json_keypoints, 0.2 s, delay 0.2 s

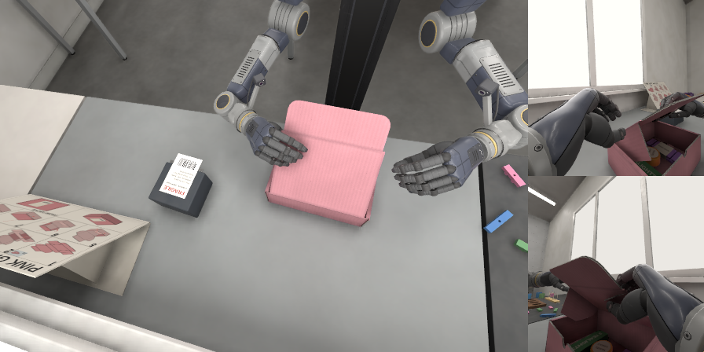R 442 -84 152, 21 92 -33, 61 14 78, 6, tips 17 32 123, 25 54 124, 7 52 124, -8 50 117, -24 50 108. L 445 126 172, 25 -82 -51, -74 19 -65, 22, tips 15 -28 125, 20 -64 125, 4 -65 125, -13 -65 121, -28 -67 109. Base. Camera 713 -28 682, -34 -21 -92, -28 95 -11
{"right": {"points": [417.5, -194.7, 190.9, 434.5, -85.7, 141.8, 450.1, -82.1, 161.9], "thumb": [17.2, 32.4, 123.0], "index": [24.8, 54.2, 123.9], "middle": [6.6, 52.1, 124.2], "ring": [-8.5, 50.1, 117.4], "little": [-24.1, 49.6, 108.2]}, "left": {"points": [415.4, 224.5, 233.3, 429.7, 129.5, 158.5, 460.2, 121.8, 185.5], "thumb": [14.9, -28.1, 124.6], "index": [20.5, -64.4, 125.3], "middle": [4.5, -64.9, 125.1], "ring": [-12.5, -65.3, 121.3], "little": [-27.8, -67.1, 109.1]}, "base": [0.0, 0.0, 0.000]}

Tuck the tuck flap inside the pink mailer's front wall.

{"right": {"points": [417.7, -194.1, 187.7, 435.8, -84.7, 140.8, 448.2, -82.0, 156.2], "thumb": [16.9, 57.9, 112.3], "index": [24.4, 52.7, 123.3], "middle": [5.2, 41.4, 118.3], "ring": [-10.3, 37.3, 110.5], "little": [-23.7, 50.0, 108.8]}, "left": {"points": [428.4, 179.9, 306.4, 433.8, 120.0, 200.6, 470.5, 110.6, 215.7], "thumb": [14.9, -28.9, 124.4], "index": [21.1, -64.3, 125.1], "middle": [4.4, -65.0, 125.1], "ring": [-12.5, -65.4, 121.3], "little": [-27.8, -66.8, 109.1]}, "base": [0.0, 0.1, 0.000]}
